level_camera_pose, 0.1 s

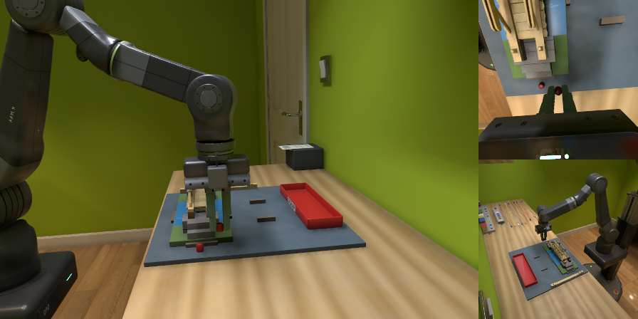R -46 239 586, 0 100 0, 99 0 11, 13. Base. Camera 1148, -1 21 98, 100 4 0
R489560396500600500599500511013 B500500500

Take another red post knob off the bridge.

R489566396500600500599500511000
